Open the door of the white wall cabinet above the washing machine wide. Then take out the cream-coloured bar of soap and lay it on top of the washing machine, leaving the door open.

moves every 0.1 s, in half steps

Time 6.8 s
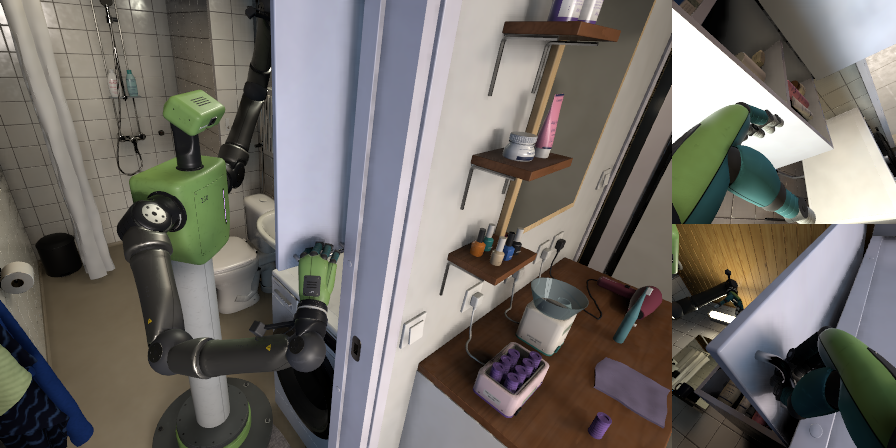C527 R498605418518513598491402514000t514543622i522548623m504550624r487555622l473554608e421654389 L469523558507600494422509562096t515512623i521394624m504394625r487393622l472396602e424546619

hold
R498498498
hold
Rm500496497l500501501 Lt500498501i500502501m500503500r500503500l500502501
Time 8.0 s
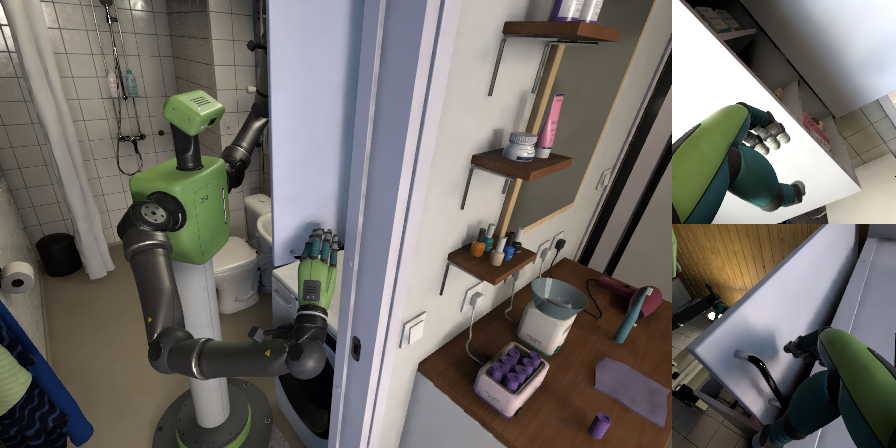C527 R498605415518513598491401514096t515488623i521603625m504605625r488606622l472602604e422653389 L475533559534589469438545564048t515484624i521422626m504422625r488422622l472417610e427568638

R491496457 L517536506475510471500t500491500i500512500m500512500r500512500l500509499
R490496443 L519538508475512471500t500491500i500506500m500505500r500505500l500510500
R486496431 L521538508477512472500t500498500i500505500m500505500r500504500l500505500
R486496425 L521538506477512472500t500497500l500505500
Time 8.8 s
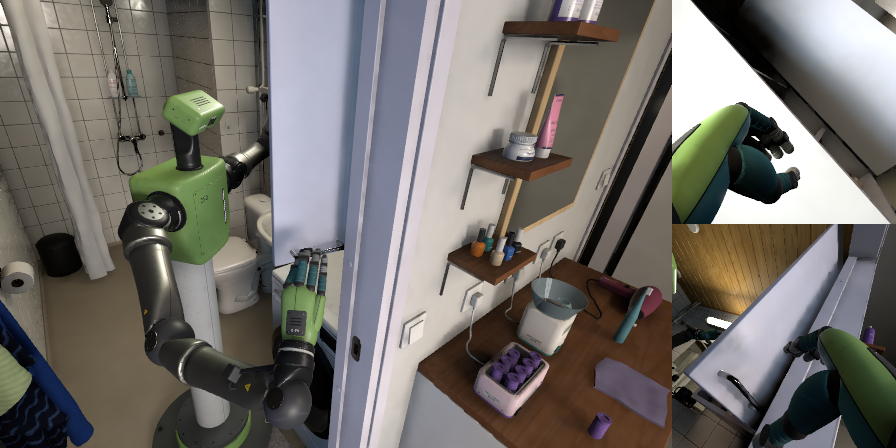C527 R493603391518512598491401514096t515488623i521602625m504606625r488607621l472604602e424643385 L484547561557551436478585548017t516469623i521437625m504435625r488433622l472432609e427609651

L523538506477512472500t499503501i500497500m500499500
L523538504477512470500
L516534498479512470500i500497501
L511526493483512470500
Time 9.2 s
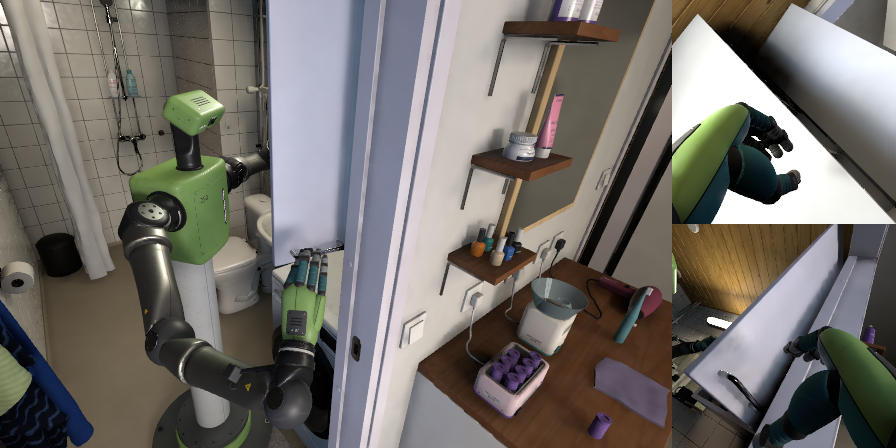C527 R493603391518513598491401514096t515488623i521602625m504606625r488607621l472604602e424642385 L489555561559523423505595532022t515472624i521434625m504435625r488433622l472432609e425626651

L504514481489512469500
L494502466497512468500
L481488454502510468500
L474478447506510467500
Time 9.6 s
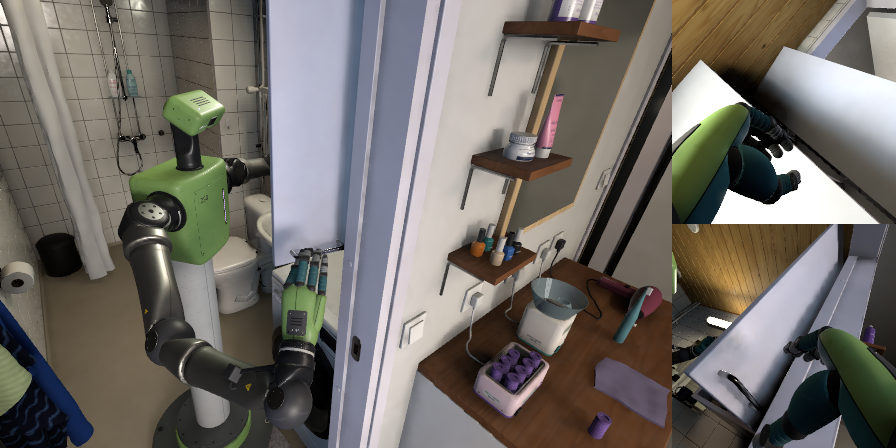C527 R493603391518513598491401514096t515488623i521602625m504606625r488607621l472604602e424642385 L487554554556509418526592528023t515472624i521434625m504435625r488433622l472432609e432631648

L474476448509508473500
L479478456510506479500
L480478462508506481500
L482478462508504481500e543478485
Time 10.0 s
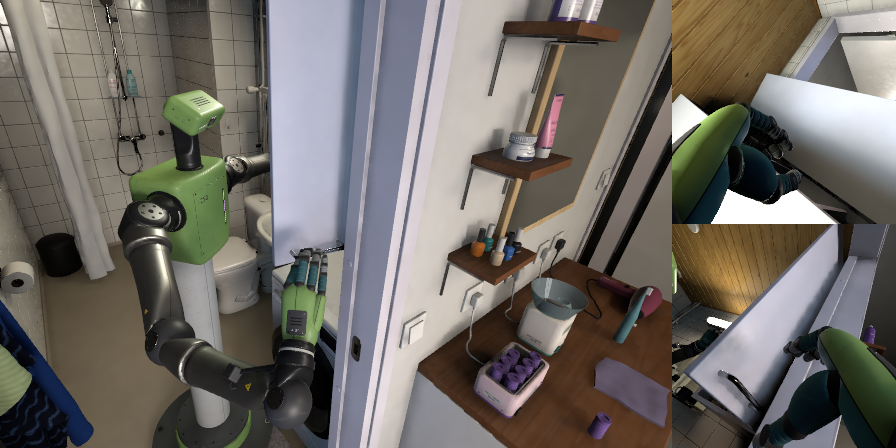C527 R493603391518513598491401514096t515488623i521602625m504606625r488607621l472604602e424642385 L482549543553504415545583533023t515472624i521434625m504434625r488433622l472432609e439624646

L487478459510502483500e546476481
L491478455511500487500e548470479
L495478456511498489500e546466477
L503478453513494491500e546458477
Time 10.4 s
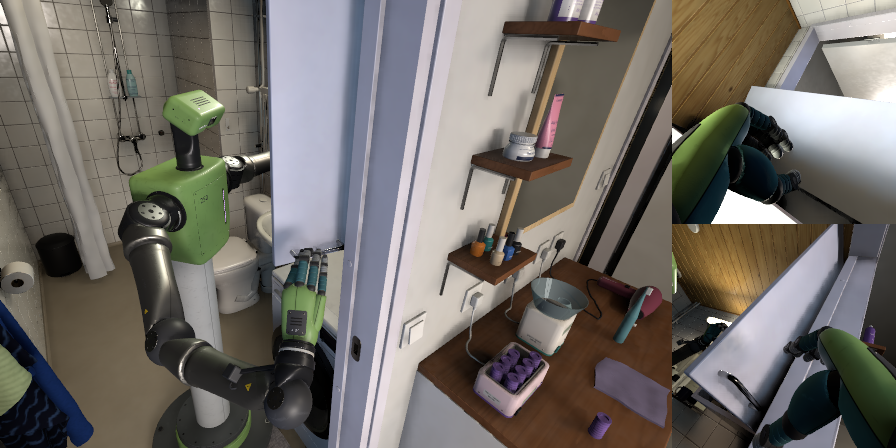C527 R493603391518513598491401514096t515488623i521602625m504606625r488607621l472604602e424642385 L480545535554506416552576539023t515472624i521434625m504434625r488433622l472432609e449617642

L513476450513490494500e542448475
L518476446516486496500e543440469
L530474440518480500500e548432459
L543470433521474506500e551420448
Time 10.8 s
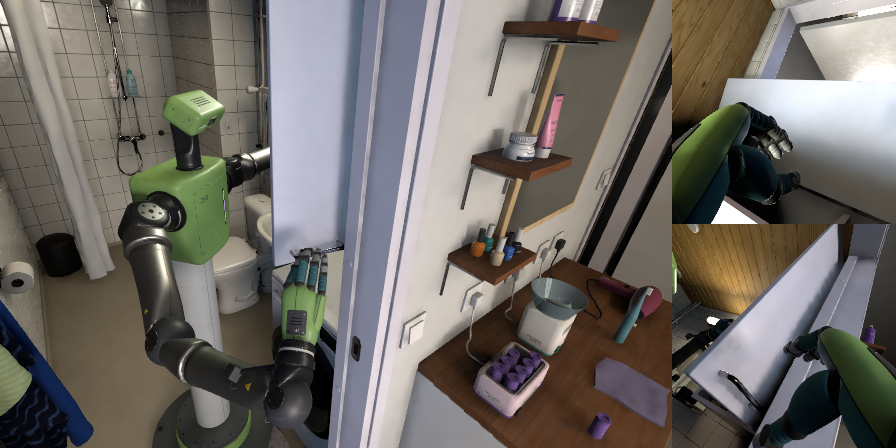C527 R493603391518513598491401514096t515488623i521602625m504606625r488607621l472604602e424642385 L486539522564516425548568555023t515472624i521434625m504434625r488433622l472432609e459605635

L550468428523472508500e550412438
L554470426523470508500
L554470428523468508500
L554470426523468508500
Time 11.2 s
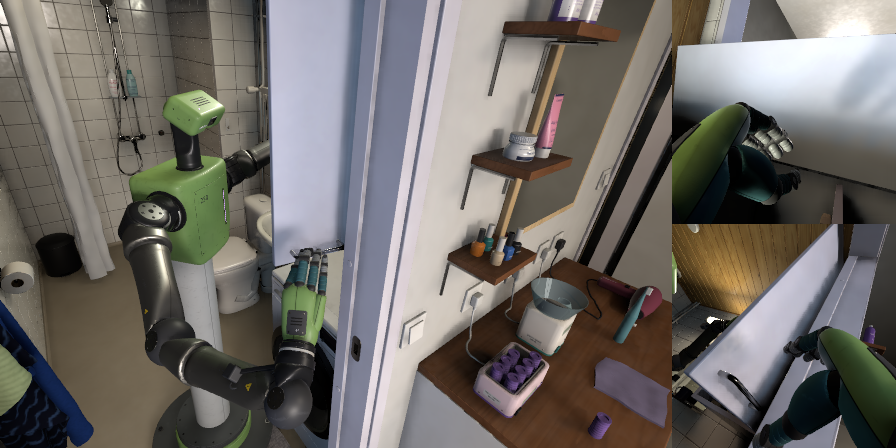C527 R493603391518513598491401514096t515488623i521602625m504606625r488607621l472604602e424642385 L498533506577532445530559575023t515472624i521434625m504434625r488433622l472432609e470585620

L554470426523468506500
L554470424523468506500
L554470424523468508500e503414395
L556472425523470508500e494420392
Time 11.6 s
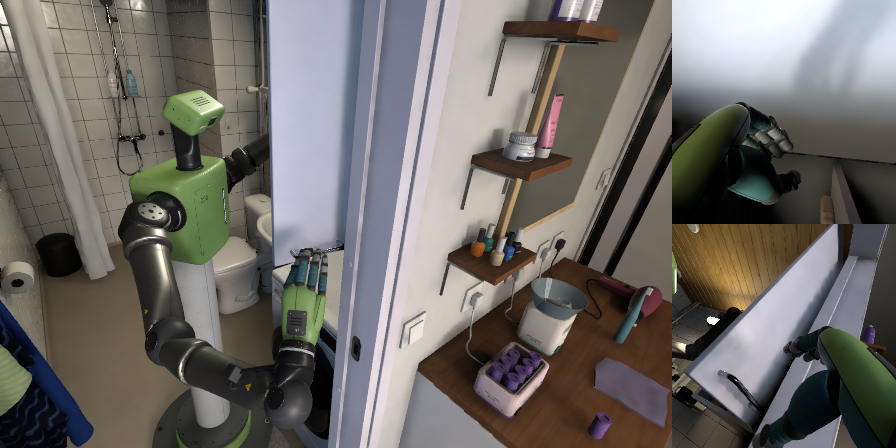C527 R493603391518513598491401514096t515488623i521602625m504606625r488607621l472604602e424642385 L509528493584543467510547588023t515472624i521434625m504434625r488433622l472432609e473567598

L560478437523470508500e490434392
L563486449525470507500e487446397
L567494465525470507500e484458405
L570502480525472507500
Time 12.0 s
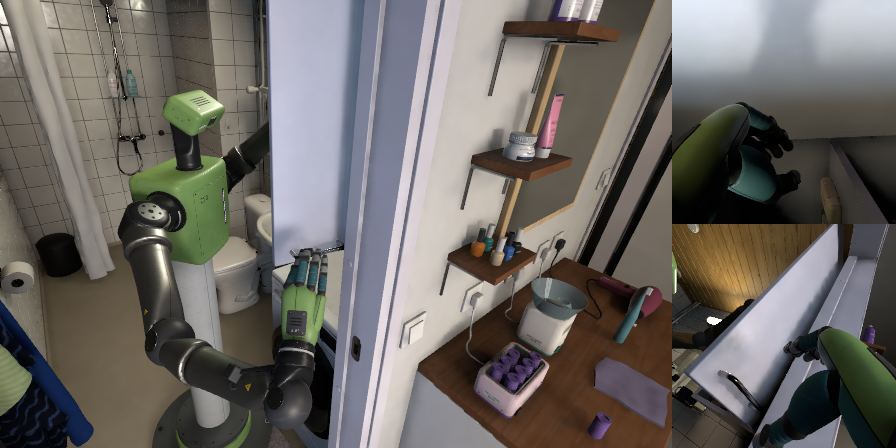C527 R493603391518513598491401514096t515488623i521602625m504606625r488607621l472604602e424642385 L525524482586552499484527595023t515472624i521434625m504434625r488433622l472432609e470554576

L578510499525472507500
L582518513525472507500
L577522520523474506500
L566520519521478506500
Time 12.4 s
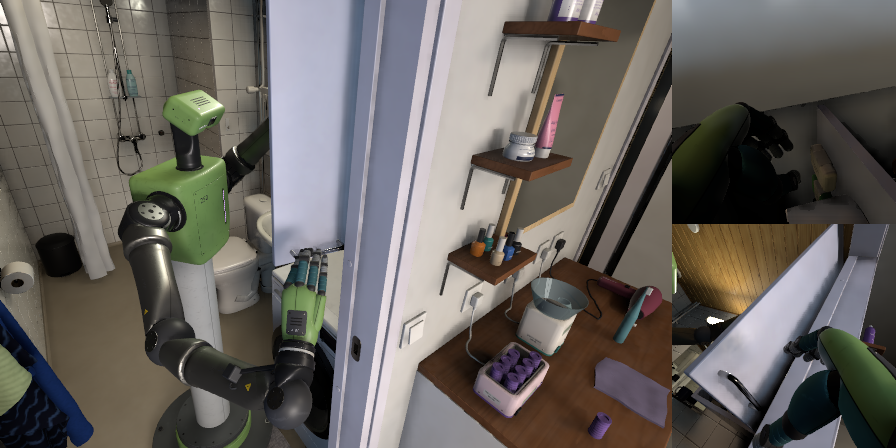C527 R493603391518513598491401514096t515488623i521602625m504606625r488607621l472604602e424642385 L541528486581554526464509593023t515472624i521434625m504434625r488433622l472432609e468552560

L541514510513488505500
L516508502
hold
hold
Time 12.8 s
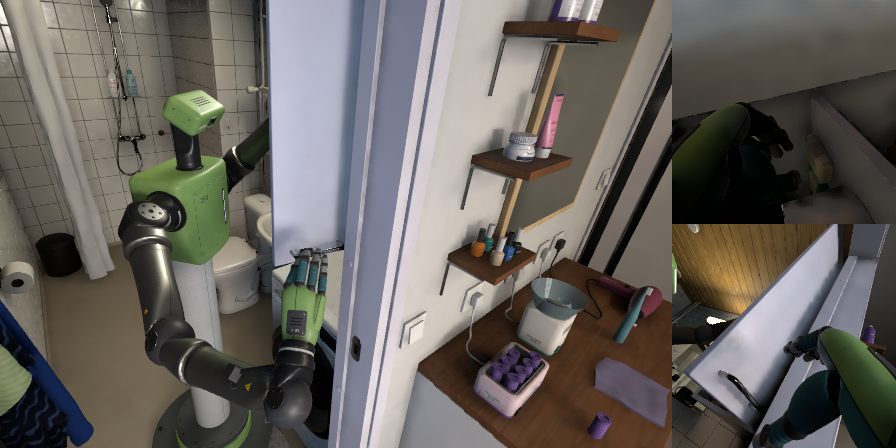C527 R493603391518513598491401514096t515488623i521602625m504606625r488607621l472604602e424642385 L545529488579554530461505592023t515472624i521434625m504434625r488433622l472432609e468552555

hold
hold
L500502500
L500502498
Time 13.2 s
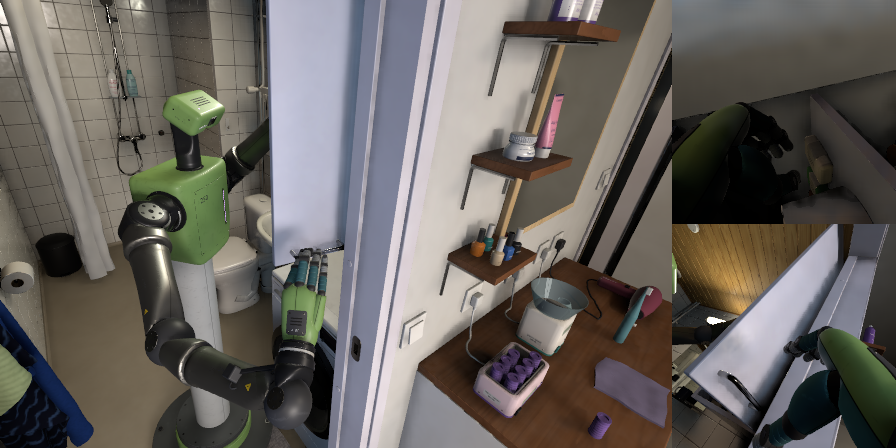C527 R493603391518513598491401514096t515488623i521602625m504606625r488607621l472604602e424642385 L545529487579554530461505592023t515472624i521434625m504434625r488433622l472432609e468552555

hold
hold
hold
hold
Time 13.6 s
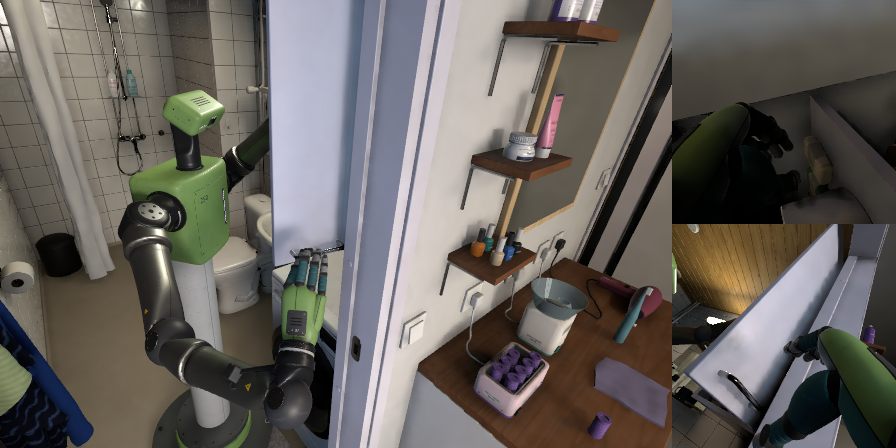C527 R493603391518513598491401514096t515488623i521602625m504606625r488607621l472604602e424642385 L545529487579554530461505592023t515472624i521434625m504434625r488433622l472432609e468552555

hold
hold
hold
hold
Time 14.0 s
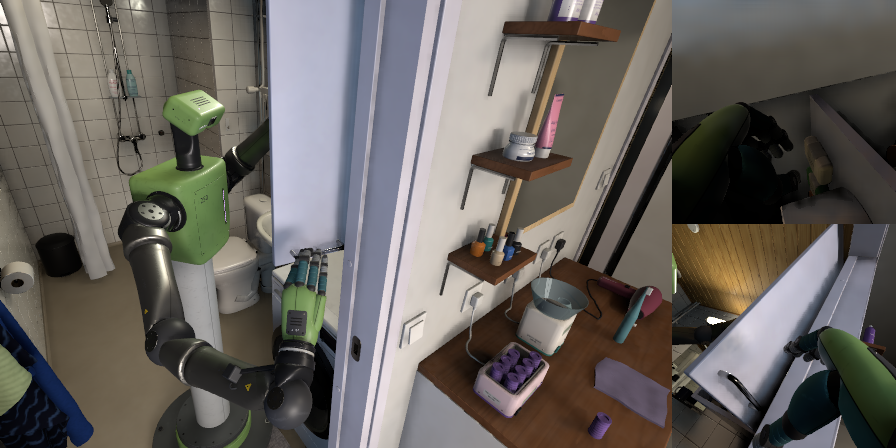C527 R493603391518513598491401514096t515488623i521602625m504606625r488607621l472604602e424642385 L545529487579554530461505592023t515472624i521434625m504434625r488433622l472432609e468552555

hold
hold
hold
hold
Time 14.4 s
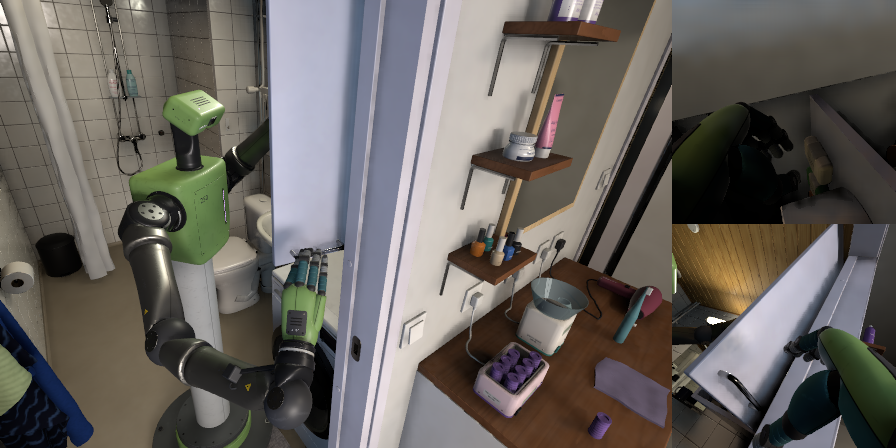C527 R493603391518513598491401514096t515488623i521602625m504606625r488607621l472604602e424642385 L545529487579554530461505592023t515472624i521434625m504434625r488433622l472432609e468552555

hold
hold
hold
hold
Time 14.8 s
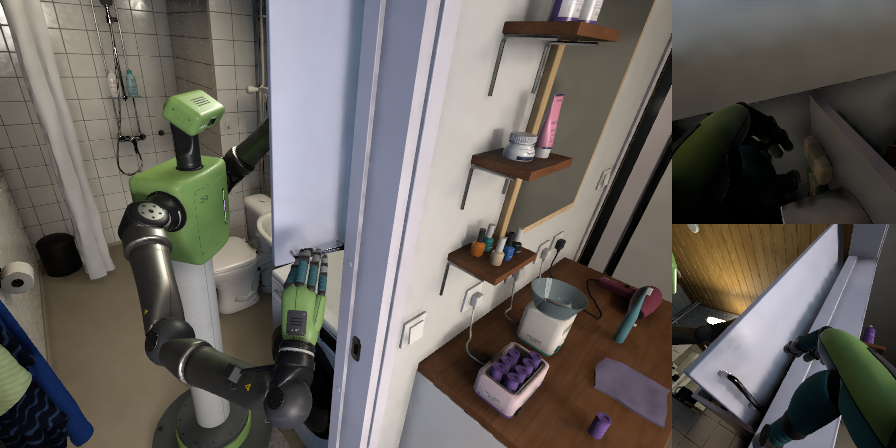C527 R493603391518513598491401514096t515488623i521602625m504606625r488607621l472604602e424642385 L545529487579554530461505592023t515472624i521434625m504434625r488433622l472432609e468552555

hold
hold
hold
hold
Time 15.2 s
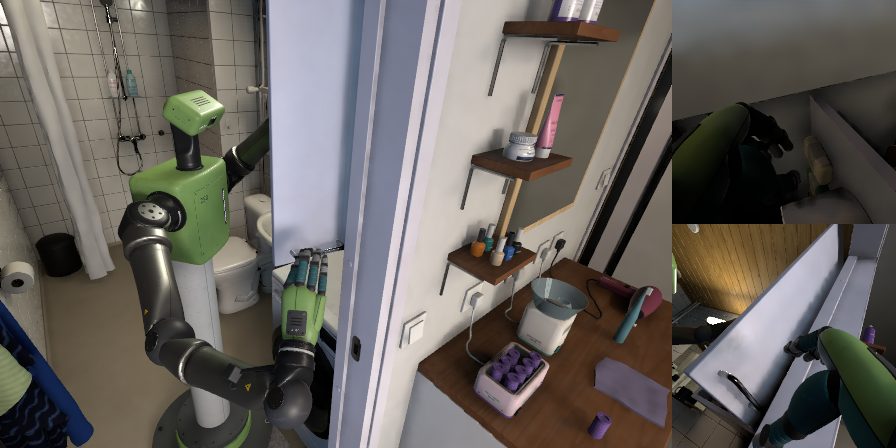C527 R493603391518513598491401514096t515488623i521602625m504606625r488607621l472604602e424642385 L545529487579554530461505592023t515472624i521434625m504434625r488433622l472432609e468552555

hold
hold
hold
hold
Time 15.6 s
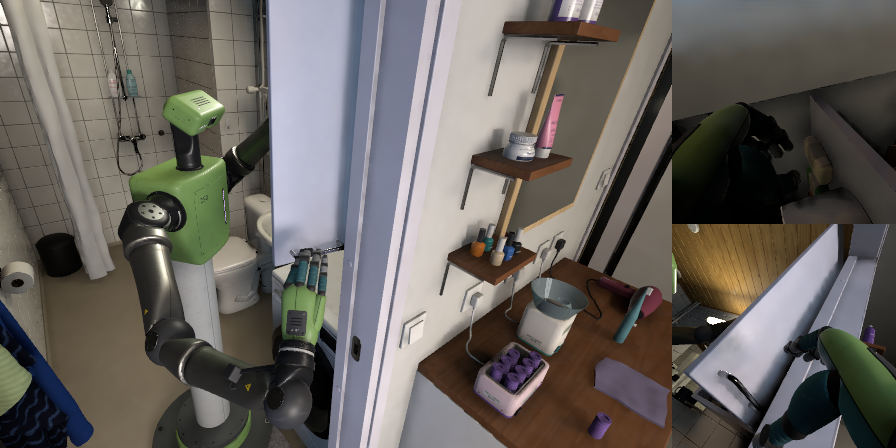C527 R493603391518513598491401514096t515488623i521603625m504606625r488607621l472604602e424642385 L545529487579554530461505592023t515472624i521434625m504434625r488433622l472432609e468552555

hold
hold
hold
hold
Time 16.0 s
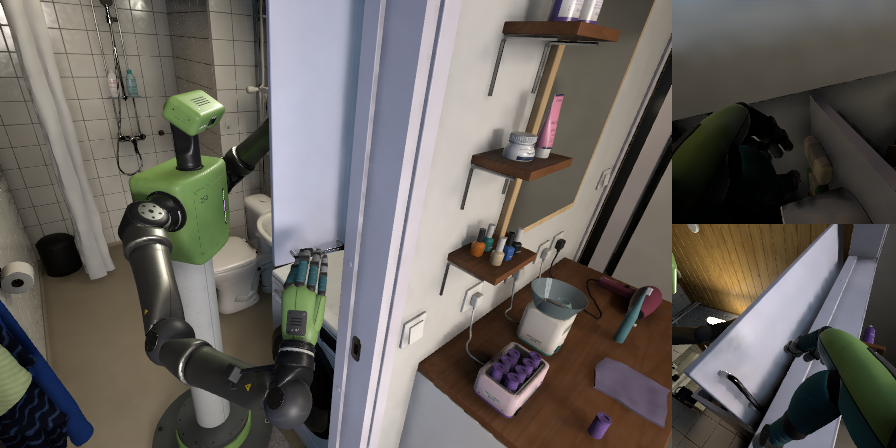C527 R493603391518513598491401514096t515488623i521603625m504606625r488607621l472604602e424642385 L545529487579554530461505592023t515472624i521434625m504434625r488433622l472432609e468552555

hold
hold
hold
hold
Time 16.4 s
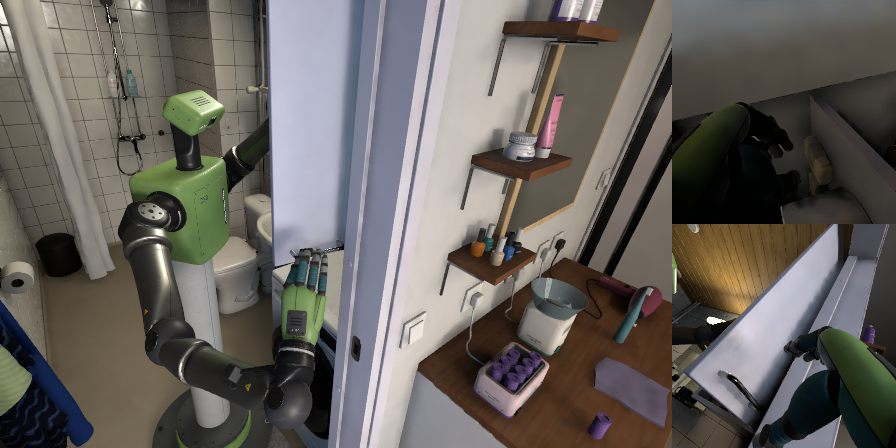C527 R493603391518513598491401514096t515488623i521603625m504606625r488607621l472604602e424642385 L545529487579554530461505592023t515472624i521434625m504434625r488433622l472432609e468552555

hold
hold
hold
hold
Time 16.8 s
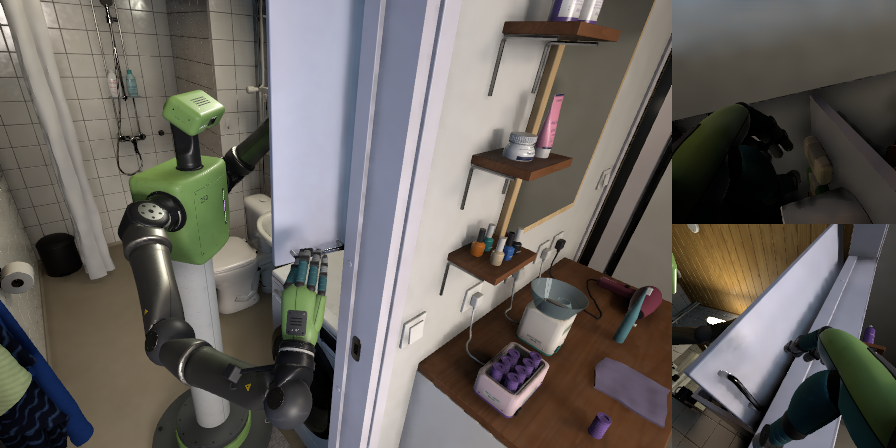C527 R493603391518513598491401514096t515488623i521603625m504606625r488607621l472604602e424642385 L545529487579554530461505592023t515472624i521434625m504434625r488433622l472432609e468552555

hold
hold
hold
hold
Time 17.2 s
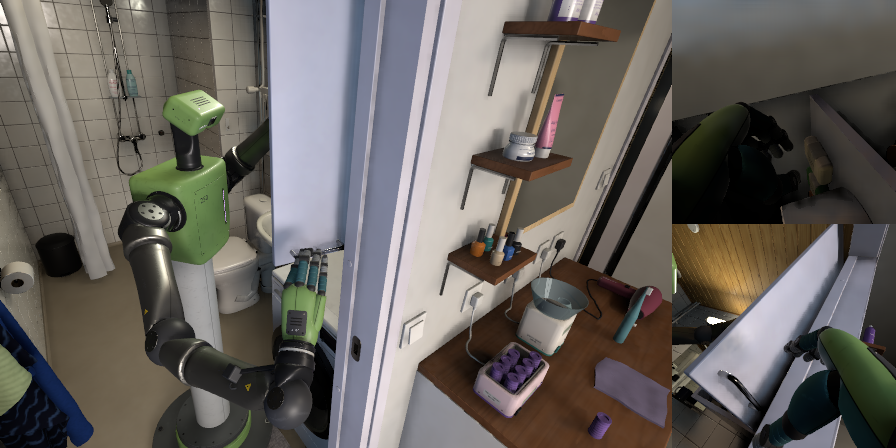C527 R493603391518513598491401514096t515488623i521603625m504606625r488607621l472604602e424642385 L545529487579554530461505592023t515472624i521434625m504434625r488433622l472432609e468552555

hold
hold
hold
L518506502504494496500
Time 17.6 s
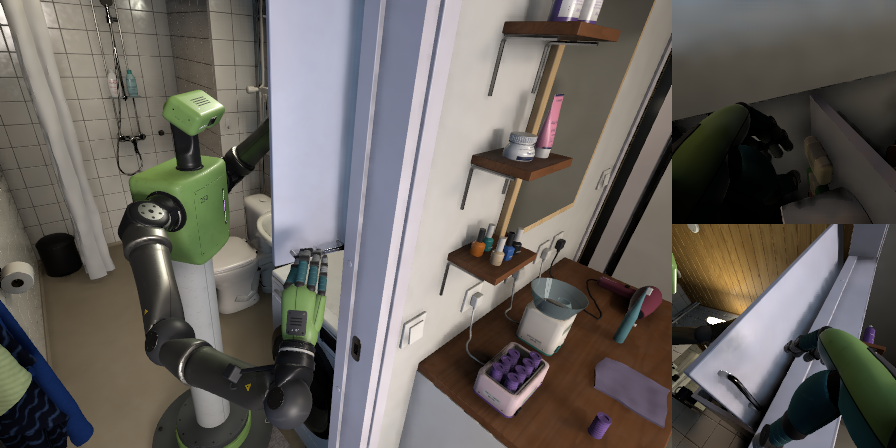C527 R493603391518513598491401514096t515488623i521603625m504606625r488607621l472604602e424642385 L545529487579553531461505592023t515472624i521434625m504434625r488433622l472432609e468552555

L537512504507488491500
L551518504511484489500
L559518506513482487500
L563520505514480484500
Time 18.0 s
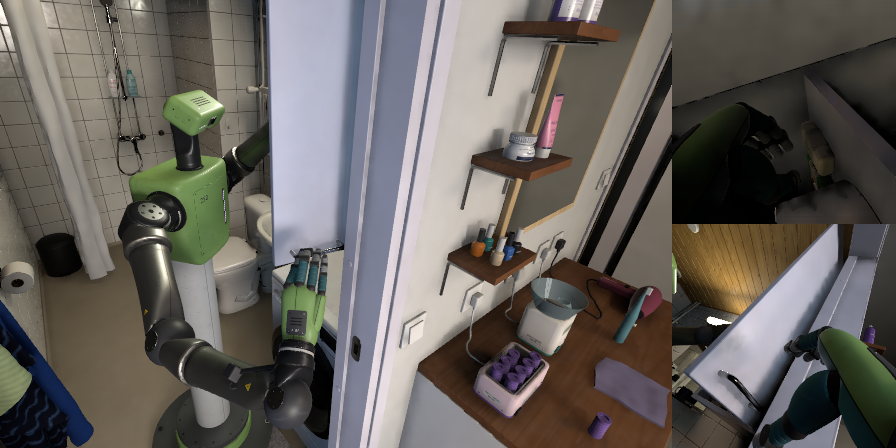C527 R493603391518513598491401514096t515488623i521603625m504606625r488607621l472604602e424642385 L557532489578543545450502586023t515472624i521434625m504434625r488433622l472432609e469555549

L563522505514480484500
L553520504513482487500
L541520504509486489500
L524520501505492493500e503508492
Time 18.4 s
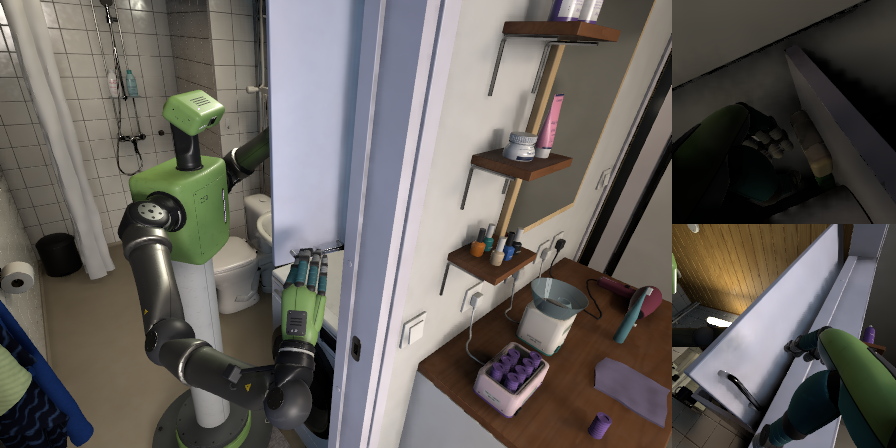C527 R493603391518513598491401514096t515488623i521604625m504606625r488607621l472604602e424642385 L567537490575533557440500580023t515472624i521434625m504434625r488433622l472432609e470560539

L512520503
L504518502
L502516500
L502512500500500500500
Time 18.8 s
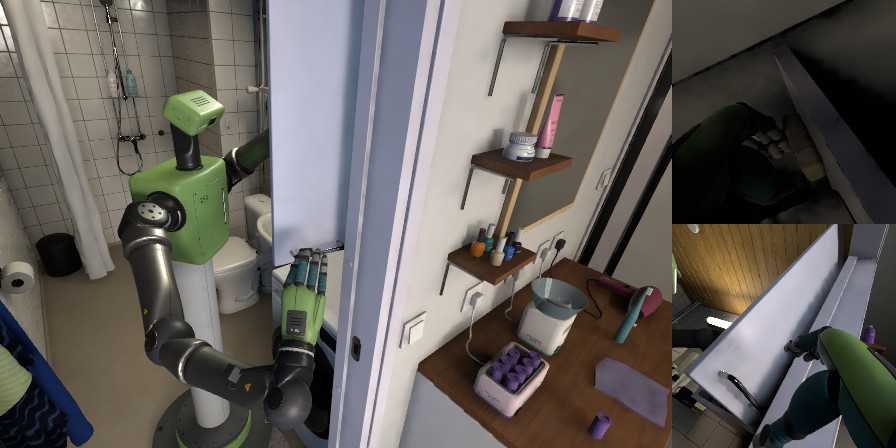C527 R493603391518513598491401514096t515488623i521604625m504606625r488607621l472604602e424642385 L568539491576531558439500579023t515472624i520434625m504434625r488433622l472432609e471560541

hold
hold
L502510500
Li502500500
